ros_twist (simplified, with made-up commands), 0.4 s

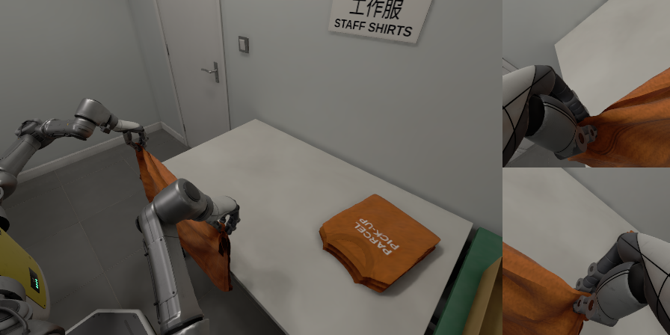R 579 -291 209, 0 1 -100, 100 -1 0, 0, tips 17 41 134, 26 53 135, 6 53 135, -11 51 132. L 583 281 208, 0 0 -100, -100 0 0, 0, tips 18 -48 131, 18 -65 136, 6 -62 136, -12 -57 131. Base. Camera 334 -678 792, 53 57 -63, 72 -70 -2

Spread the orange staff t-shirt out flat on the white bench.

right_twist: {linear: {x: 0.001, y: 0.000, z: 0.000}, angular: {x: 0.00, y: 0.00, z: 0.00}}
right_gripper: {position: 0.000}
right_thumb: {thumb_x: 0.000, thumb_y: 0.000, thumb_z: 0.000}
right_index: {index_x: 0.000, index_y: 0.000, index_z: 0.000}
right_middle: {middle_x: 0.000, middle_y: 0.000, middle_z: 0.000}
right_ring: {ring_x: 0.000, ring_y: 0.000, ring_z: 0.000}
left_twist: {linear: {x: 0.001, y: 0.000, z: 0.000}, angular: {x: 0.00, y: 0.00, z: 0.00}}
left_gripper: {position: 0.000}
left_thumb: {thumb_x: 0.000, thumb_y: 0.000, thumb_z: 0.000}
left_index: {index_x: 0.000, index_y: 0.000, index_z: 0.000}
left_middle: {middle_x: 0.000, middle_y: 0.000, middle_z: 0.000}
left_ring: {ring_x: 0.000, ring_y: 0.000, ring_z: 0.000}
cmd_vel: {linear: {x: 0.236, y: 0.000}, angular: {z: 0.000}}
